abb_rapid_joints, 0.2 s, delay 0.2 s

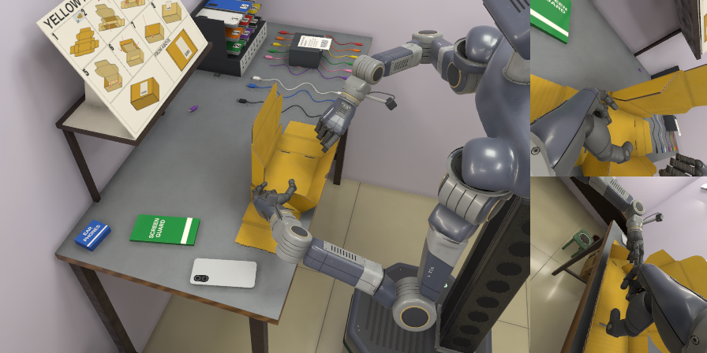R joints 63 71 -90 120 79 -51 -31, 409 -84 84, 32 9 -94, 16 98 15, 23, tips 16 20 107, 16 74 107, 6 43 74, -10 40 66, -21 39 59. L joints 58 25 -55 93 82 -66 45, 505 94 88, -6 -100 -8, -91 2 40, 43, tips 15 -7 120, 14 -87 121, 6 -43 74, -10 -40 66, -22 -39 59. Torso joints 540. Base. Camera 273 907 1005, 21 -65 -73, -96 -29 -2
T_ROB_R: MoveAbsJ [63.1,70.9,-90.2,120.5,79.2,-51.3,-30.8], vmax, fine, tool0;
T_ROB_R: g_MoveTo 23.4;
T_ROB_R: Set_thumb [16.4,20.1,106.6];
T_ROB_R: Set_index [16.5,73.8,107.3];
T_ROB_R: Set_middle [6.3,43.3,73.6];
T_ROB_R: Set_ring [-9.6,40.1,65.6];
T_ROB_R: Set_little [-21.3,39.1,59.0];
T_ROB_L: MoveAbsJ [58.0,24.6,-55.3,93.0,82.2,-66.1,44.9], vmax, fine, tool0;
T_ROB_L: g_MoveTo 43.5;
T_ROB_L: Set_thumb [14.8,-6.7,119.6];
T_ROB_L: Set_index [14.5,-87.0,121.3];
T_ROB_L: Set_middle [6.1,-43.4,74.3];
T_ROB_L: Set_ring [-9.8,-39.9,65.8];
T_ROB_L: Set_little [-21.7,-39.1,59.4];
Set_torso [540.1];
Set_base [0.0,0.0,0.0];

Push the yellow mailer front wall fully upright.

T_ROB_R: MoveAbsJ [73.9,63.2,-105.2,129.2,60.4,-45.8,-26.1], vmax, fine, tool0;
T_ROB_R: g_MoveTo 25.8;
T_ROB_R: Set_thumb [16.4,18.5,106.7];
T_ROB_R: Set_index [16.5,75.4,108.0];
T_ROB_R: Set_middle [5.8,43.3,73.9];
T_ROB_R: Set_ring [-9.6,40.2,65.8];
T_ROB_R: Set_little [-21.3,39.1,60.0];
T_ROB_L: MoveAbsJ [57.6,24.9,-55.5,91.5,82.0,-66.6,45.7], vmax, fine, tool0;
T_ROB_L: g_MoveTo 49.0;
T_ROB_L: Set_thumb [14.8,-6.5,119.4];
T_ROB_L: Set_index [7.1,-97.6,118.5];
T_ROB_L: Set_middle [6.1,-43.3,74.3];
T_ROB_L: Set_ring [-9.9,-40.0,65.7];
T_ROB_L: Set_little [-21.5,-39.1,59.4];
Set_base [0.0,0.1,0.0];
